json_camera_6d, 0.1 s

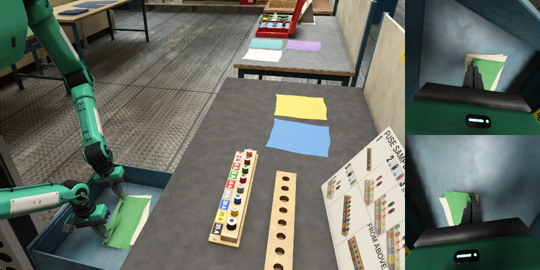R -344 349 1071, 29 81 50, -95 22 21, 2. L -330 239 1236, 30 82 49, 95 -22 -22, 2. Base. Camera 1555, -3 -84 -54
{"right": {"position": [-0.344, 0.349, 1.071], "rotation": [-0.062, 0.538, -0.840, -0.954, 0.216, 0.209], "gripper": 0.002}, "left": {"position": [-0.330, 0.239, 1.236], "rotation": [0.070, -0.535, 0.842, 0.952, -0.217, -0.217], "gripper": 0.002}, "base": [0.000, 0.000, 0.000]}

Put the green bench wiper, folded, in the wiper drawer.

{"right": {"position": [-0.351, 0.349, 1.072], "rotation": [-0.071, 0.542, -0.837, -0.965, 0.174, 0.195], "gripper": 0.001}, "left": {"position": [-0.335, 0.241, 1.238], "rotation": [0.078, -0.538, 0.839, 0.963, -0.176, -0.203], "gripper": 0.000}, "base": [0.000, 0.000, 0.000]}
